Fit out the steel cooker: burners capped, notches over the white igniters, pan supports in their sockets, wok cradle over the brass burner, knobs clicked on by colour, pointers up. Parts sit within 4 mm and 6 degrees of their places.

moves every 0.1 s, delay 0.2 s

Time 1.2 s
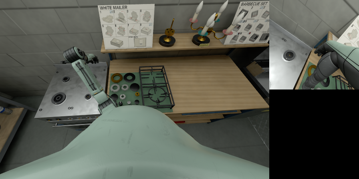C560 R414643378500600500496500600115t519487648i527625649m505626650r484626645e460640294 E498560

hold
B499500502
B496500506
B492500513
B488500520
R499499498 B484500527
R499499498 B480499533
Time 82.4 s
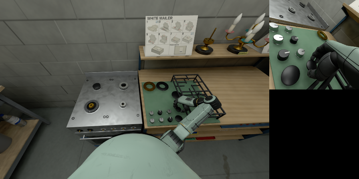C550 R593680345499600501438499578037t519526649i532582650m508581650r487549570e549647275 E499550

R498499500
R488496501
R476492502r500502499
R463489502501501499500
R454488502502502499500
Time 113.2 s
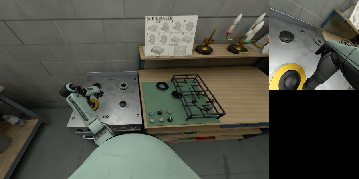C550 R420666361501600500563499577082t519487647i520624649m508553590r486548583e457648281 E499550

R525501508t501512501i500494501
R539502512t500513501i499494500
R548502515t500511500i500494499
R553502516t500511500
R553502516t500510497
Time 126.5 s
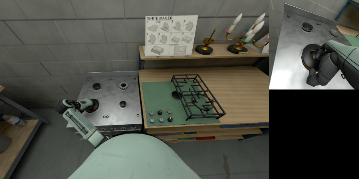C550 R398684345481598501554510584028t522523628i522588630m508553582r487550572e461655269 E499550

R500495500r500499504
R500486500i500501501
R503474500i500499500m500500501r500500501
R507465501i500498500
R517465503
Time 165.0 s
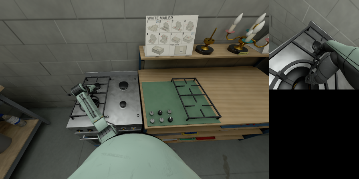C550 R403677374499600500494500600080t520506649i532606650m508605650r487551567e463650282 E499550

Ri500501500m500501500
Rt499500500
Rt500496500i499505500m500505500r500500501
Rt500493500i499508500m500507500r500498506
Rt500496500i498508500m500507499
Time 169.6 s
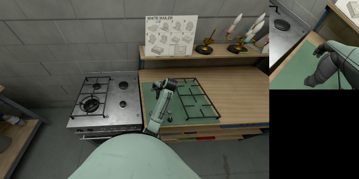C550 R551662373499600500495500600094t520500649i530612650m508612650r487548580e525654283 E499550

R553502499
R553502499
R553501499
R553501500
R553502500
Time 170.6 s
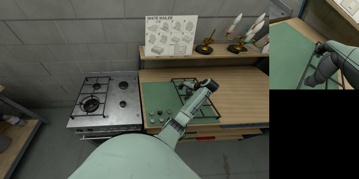C550 R609665373499600499495500600094t520500649i530612650m508612650r487548580e558633289 E499550

R538503500
R533505500501500498500
R529506501
R521509501
R513511501
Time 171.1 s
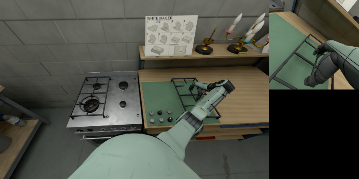C550 R633667372499600500494500600094t520500649i530612650m508612650r487548580e571617292 E499550

R507511500
hold
hold
hold
hold
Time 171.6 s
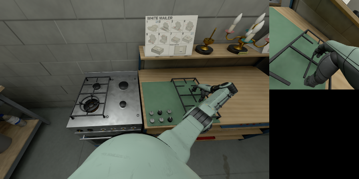C550 R637671372500600500495500600094t520500649i530612650m508612650r487548580e574612292 E499550

hold
R500507501499501500500
R500514501
R500516501
R500515500
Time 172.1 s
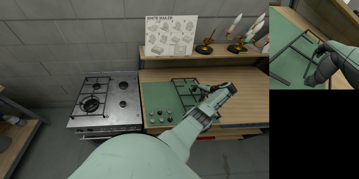C550 R637673373500600499495501600094t520500649i530612650m508612650r487548580e574611293 E499550

R500512500
R500509500
R501506500
Ri499499501
hold
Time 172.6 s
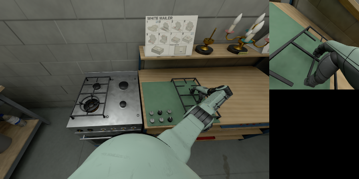C550 R637680373500600500495500600094t520500649i531613650m508612650r487548580e575610293 E499550

hold
Rt500501500m500498500
Rt500505500i499495500m500495500
Rt500508500i499492500m500491500
Rt500502500i499490499m500489500
Rt500498500i499489500m501488500
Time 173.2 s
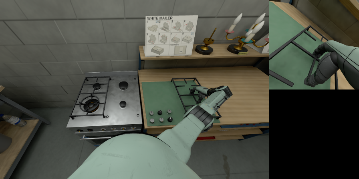C550 R637680373500600500495500600085t520503649i531608650m508606650r487548580e574610293 E499550

Rt500498500i500489500m501501500
Rt501519500i499495500m500495499r500500499
Rt502539498i498489500m500488498r500500496
R500498499t503552493i498481499m500480496
R500493500t503548493m500479496r500500496
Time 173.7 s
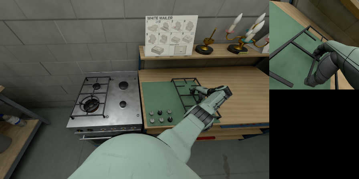C550 R637680373500600499496501600081t519504649i531604650m508604650r487548578e574610293 E499550

R500486501t503547492i498477498m500476495r500500497
R500480501r500500497
R500476501r500501497
R499480500
R500482500i498476498r500501497
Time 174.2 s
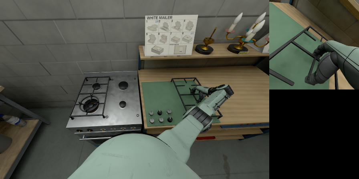C550 R636676372500600498495502600080t520506649i532605650m508605650r487549572e573611292 E499550

hold
Rr500501497
R499493499
R496491499503500500500
R492489500r500501499
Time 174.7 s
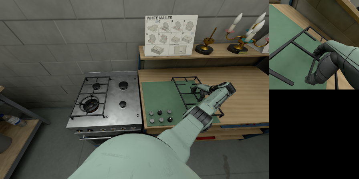C550 R636673372500600498496502600080t520506649i532604650m508605650r487550568e573611292 E499550

R487488500
R482485500
R476483500
R471481500
R466480501
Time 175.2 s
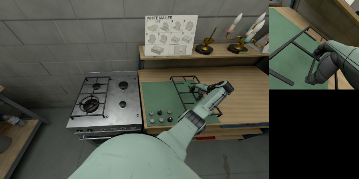C550 R629670372500600498496502600080t520506649i532605650m508605650r487551567e567621291 E499550

R462481501
R457483501
R454486500
R451489501
R451490501
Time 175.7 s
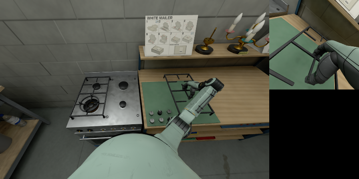C550 R607664373500600498496502600079t520506649i532605650m508605650r487551567e554636289 E499550

R452491501
R452492501
R451492501
R451492501
R451492501
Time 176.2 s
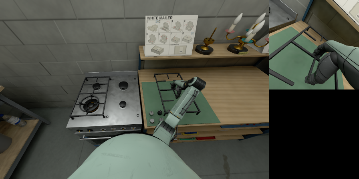C550 R578663374500600498496502600079t520506649i532605650m508605650r487551567e539646286 E499550

R452492501
R452493501
R452493501
R451494501
R451494501
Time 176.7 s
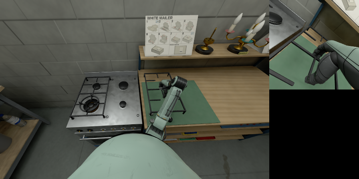C550 R554662375500600498496502600079t520506649i532605650m508605650r487551567e526653284 E499550

R451495500
R452494500
R452494500
R452495500t504546492
R452496500503500501500
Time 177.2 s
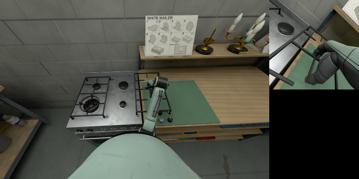C550 R528662376500600498496502600079t520506649i532605650m508605650r487551567e513657282 E499550

R452496501
R452495501
R452495501
R452496500
R453497500503499501500
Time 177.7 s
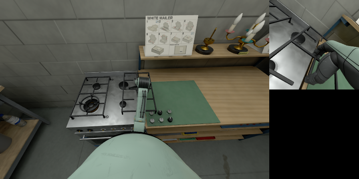C550 R499663376500600499496501600079t521506649i532605650m508605650r487551567e503659280 E499550

R456498500
R459499500
R464503500
R471507500
R481510499
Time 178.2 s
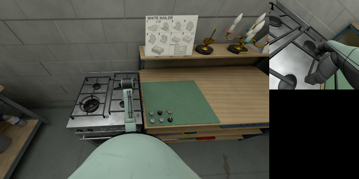C550 R476667377500600499495501600079t521506649i532605650m508605650r487551567e494659279 E499550

R490510499
R497503499
hold
hold
hold
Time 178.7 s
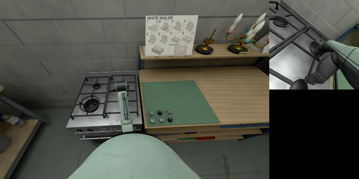C550 R472672377499600499495501600079t521506649i532605650m508605650r487551567e493660276 E499550

hold
R501493498
R501493498503500500500
hold
hold
R501497500503500501500
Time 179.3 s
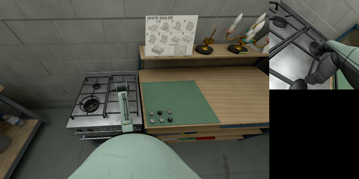C550 R472672377499600500495500600079t521506649i532605650m508605650r487551567e493660275 E499550

R502501501
R502503500
R500503499
R500502499
R500506499501500500500t501536496i498482499m500482497
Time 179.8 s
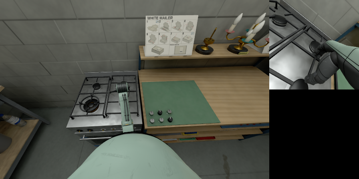C550 R473675377499600500495500600079t521506649i532605650m508605650r487551567e493661274 E499550

Rt500512500i499494500m500494499
Rt501500500i500501500m499500500
Rt501499500m500501500
Ri500501500
Rt501500500i500501500m500501500
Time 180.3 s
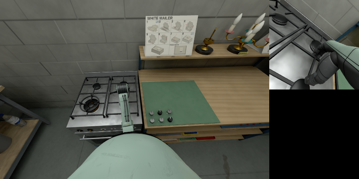C550 R473677378499600501495499600084t520504649i532606650m508606650r487551567e494661273 E499550

Rt500498500i500503500m500503500
Rt500495500i499507500m500506500r500499503
Rt499496500i498508500m501507500r500497507
Rt499499500i498507499m501505499r500497508
R500499500m501503499r500499507
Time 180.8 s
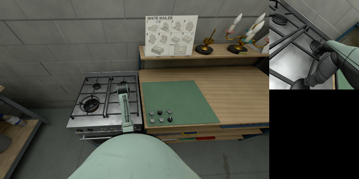C550 R473677378499600501495499600095t520499649i532614651m508613650r487549572e494662273 E499550

R500492500i498503499r500500505
R500483500
R500475500r500500502
R500472500i500498500m500499500
R500474500i501496500m500498500
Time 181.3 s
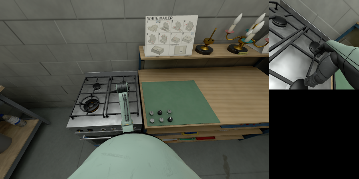C550 R473669378499600502495498600097t520500649i530617649m509615649r487548579e493660276 E499550

R500479500
R500488500
hold
hold
hold
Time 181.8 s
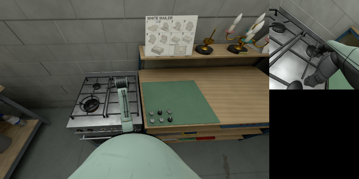C550 R473662378499600501495499600094t520500649i531613649m509613649r487548579e492658281 E499550

hold
hold
R500501501
hold
R500500501
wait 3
B495500505
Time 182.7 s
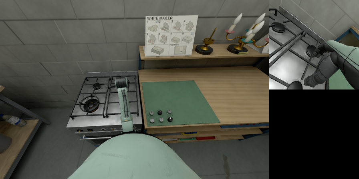C550 R473662378499600501495499600094t520500649i531613649m509613649r487548579e492658281 E499550

B486500514
B476499524
R499498496 B466499533
R498498497 B458499540
B452498547
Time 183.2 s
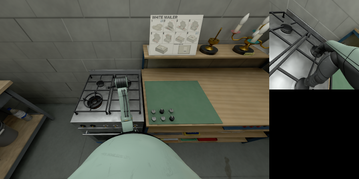C550 R472662378499600501495499600094t520500649i531613649m509613649r487548579e492658281 E499550

R500499499 B447497554
R500500499500499500500 B443497556
B441497557
B440497557
R500499500 B442497556
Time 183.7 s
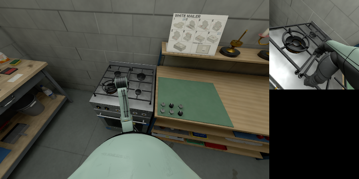C550 R472662378499600501494499600094t520500649i531613649m509613649r487548579e492658281 E499550

B446497553
B451497548
R501501501 B458498540
B466498532
B474499524
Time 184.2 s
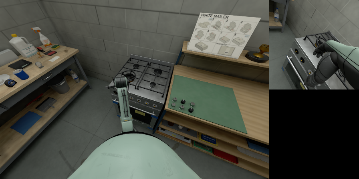C550 R472662378499600501494499600094t520500649i531613649m509613649r487548579e492658282 E499550

R501501502 B483499515
R502501502
hold
hold
hold
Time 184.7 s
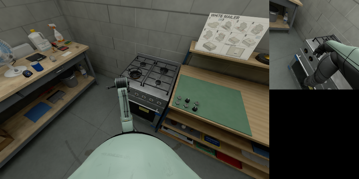C550 R473662378499600501494499600094t520500649i531613649m509613649r487548579e492658282 E499550

R500499499500501500500
hold
hold
hold
hold
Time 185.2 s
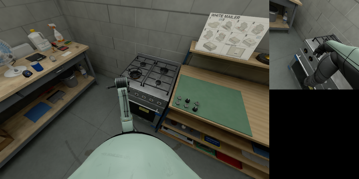C550 R473662378499600501495499600094t520500649i531613649m509613649r487548579e492658282 E499550

hold
R500499499e499503503
R500499500e499506506
Re499508508
Re498510509
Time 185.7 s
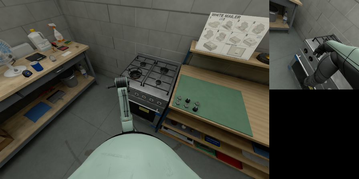C550 R473660378499600501495499600094t520500649i531613649m509613649r487548579e492658283 E499550

R500499500e498511511
Re498512513
Re498512513
Re498512514
Re498512514
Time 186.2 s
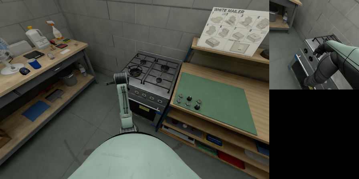C550 R473651378499600501495499600094t520500649i531613649m509613649r487548579e491655288 E499550

Re497512514
Re497511514
Re498510513
Re498509512
R500500500e498507510
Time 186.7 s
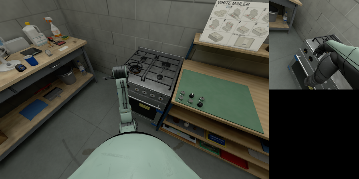C550 R473639378499600501495499600094t520500649i531613649m509613649r487548579e489649295 E499550

Re499506507
hold
R500501500e500502503
hold
hold
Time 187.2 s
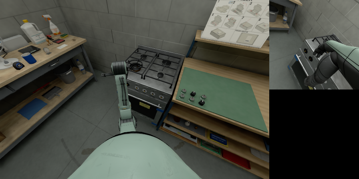C550 R473635378499600501495499600094t520500649i531613649m509613649r487548579e489648299 E499550

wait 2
E495500
E474500
E444500
E417500
E406500
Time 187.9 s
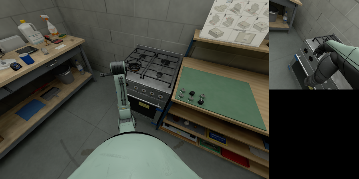C550 R464635376499600501489499599094t520500649i531613649m509613649r487548579e485648298 E496550

E417500
E446500
hold
hold
hold
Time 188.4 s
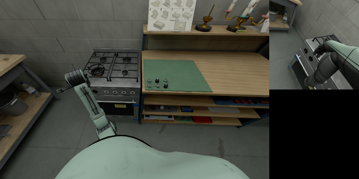C550 R407635349498600500450499587094t520500649i531613649m509613649r487548579e457648286 E472550

hold
hold
hold
R515500506501500501500t500501500i500496501m500498501
R530501512502501501500t500505500i500493501m500494501
R542501516502501501500t500508500i500490500m500491500
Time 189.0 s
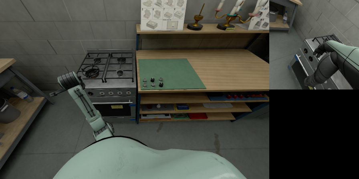C550 R407635349498600501449498586093t520500649i531612650m509613650r487548579e458648286 E471550

R548501518502502501500t500510500i500490500m500490500
R549501520t500510500i500490500m500490500
R549501520500501500500t500510500i500490500m500490500
R549501520500502500500t500510500i500489500m500489500
R550502520t499510500i500495500m500494500
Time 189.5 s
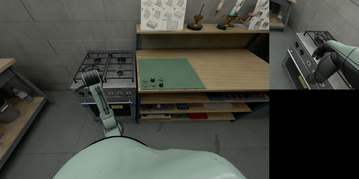C550 R432635359496600504451495587064t520514649i531596650m509597650r487548579e472651289 E471550

R550502520500502499500t500508500i500495500m500495500
R549501520499502499500t500502500m500496500
R548501520499502499500t500499500i500499500m500499500
R549502520499502499500t500506499i500496499m499496499r500500499
R549503520498501499500t500501500i500499500m500499500r500500501
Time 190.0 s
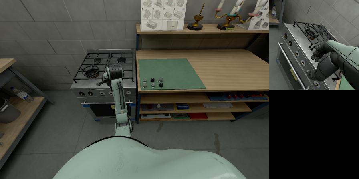C550 R459636370497600503454496589047t520523649i531588650m509588650r487548579e486650295 E471550

R550502520498501499500t500503500i500498500m500498500r500500501
R550502520499502499500t500499500i500501500m500501500
R549502520i500501500
R548502520500501499500
R549503520501502499500
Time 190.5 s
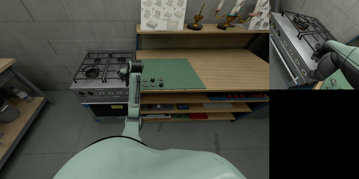C550 R487637381498600500456499590043t520526649i531586650m508587650r487548580e500645301 E471550

R549503520501502499500
R549504519500502499500
R549503519
R549504520501502499500
R549504520501502499500
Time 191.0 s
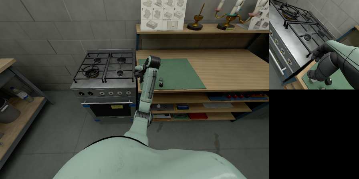C550 R517639393499600500459500591043t520525649i531587650m508588650r487548580e514639306 E471550

R549504519501502499500
R549504519
R548505520501502499500
R547505520
R546506519500502499500
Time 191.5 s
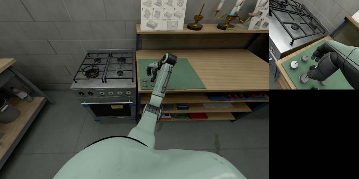C550 R543642404499600500461500592043t520525649i531587650m508588650r487548580e527629310 E471550

R540507516
R533509513501501499500
R524513510
R515515507
R507510504
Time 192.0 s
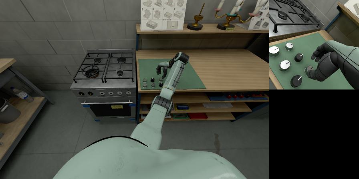C550 R561647411499600499463500593043t520525649i531587650m508588650r487548580e538617314 E471550

hold
hold
hold
R498508500
R498517501500500499500
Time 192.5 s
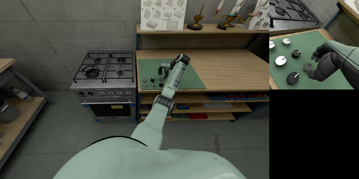C550 R563649413500600500463500593043t520525649i531587650m508588650r487548580e538616315 E471550

R499521500
R499519500t500501500i500498500m500498500
R499515500t500505500i500495500m500495500
R500510500t500508500i500492500m500492500
R500505500t500510500i500490500m500490500
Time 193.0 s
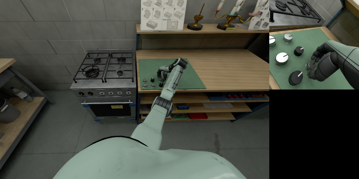C550 R563659413501600500463500593040t520527649i531585650m508585650r487548580e537619313 E471550

Rt500511500i500490500m500489500
Rt500502499i500499499m500500499r500500499
Rt502511497i499496498m500498498r500500497
Rt503519494i498493497m500494496r500500496
R500499500t502514496i499493498m500495498r500500496
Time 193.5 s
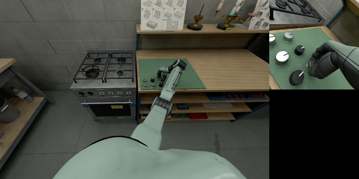C550 R563660413501600500463500593028t519532649i531579650m508579650r487548579e537619313 E471550

R500491499t502515496i499490498m500493498r500500496
R500483500r500500497
R500479500r500500497
R500480500r500501497
R500488500
